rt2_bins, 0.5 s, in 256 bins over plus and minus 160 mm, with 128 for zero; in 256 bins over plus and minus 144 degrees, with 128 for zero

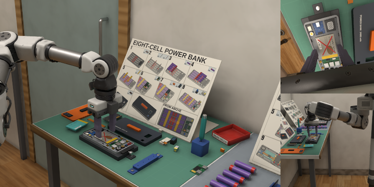R 610 23 900, 0 0 -100, 97 26 0, 51. Base. Camera 132 -912 1466, 51 77 -38, 84 -53 3

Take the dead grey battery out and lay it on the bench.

0 128 128 116 128 128 128 137 128 128 128
